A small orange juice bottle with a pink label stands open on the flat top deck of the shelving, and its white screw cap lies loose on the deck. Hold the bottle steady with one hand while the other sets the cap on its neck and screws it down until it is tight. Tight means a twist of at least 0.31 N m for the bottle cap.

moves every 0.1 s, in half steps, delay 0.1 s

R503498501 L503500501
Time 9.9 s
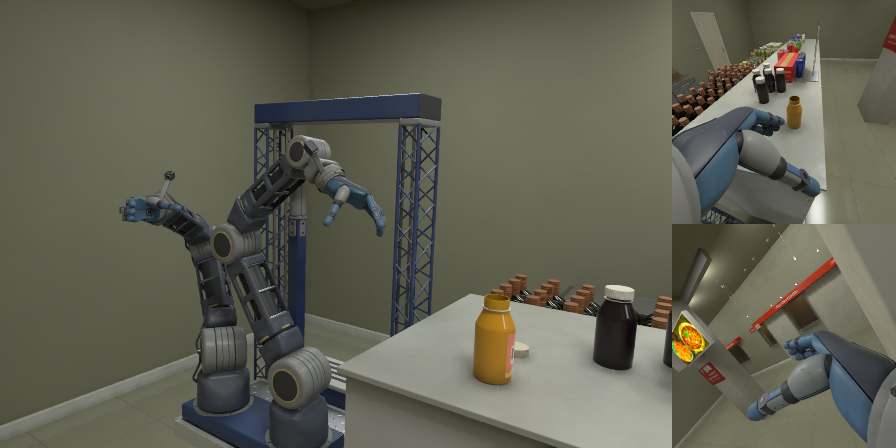C507 R403527508572500431431492428081t513490603i518589604m503590605r489590602e400569630 L507530480494571430400495503080t513510603i518411604m503411605r489410602e438552552

R503494501 L503494501
R503480501e500482500 L503480501e500482500
R503468501e498468501 L503468501e498468501
R503466501e499466503 L503468501e496464501
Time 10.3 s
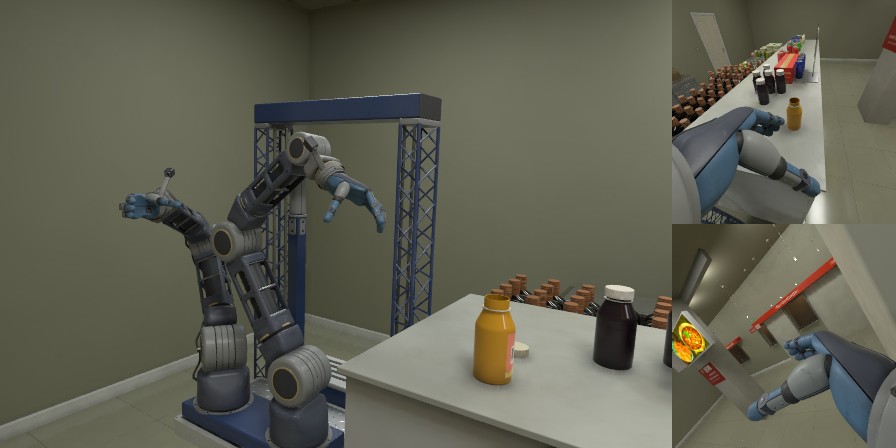C507 R403523507572500431431492428081t513490603i518589604m503590605r489590602e400565630 L507526480494571430400495503080t513510603i518411604m503411605r489410602e438549552

R503478501e499478503 L503480501e498478501
hold
hold
hold
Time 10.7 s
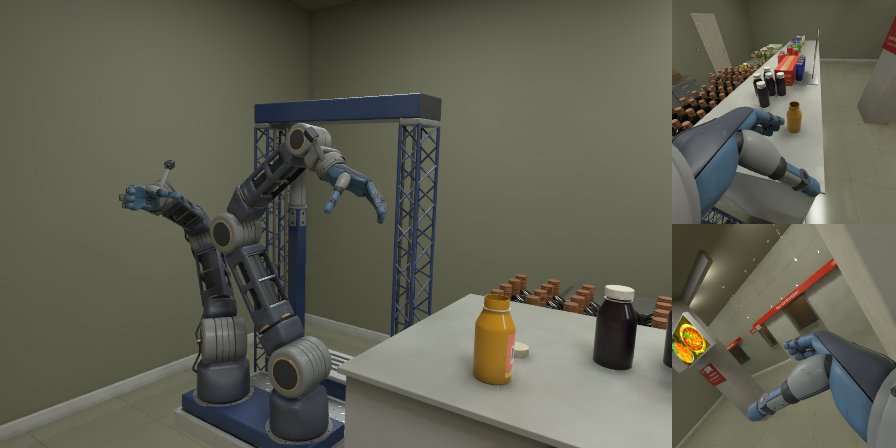C507 R403521507572500431431492428081t513490603i518589604m503590605r489590602e399562630 L507523480494571430400495503080t513510603i518411604m503411605r489410602e437546552

hold
hold
Re509498501
Re523492500
Re534486501
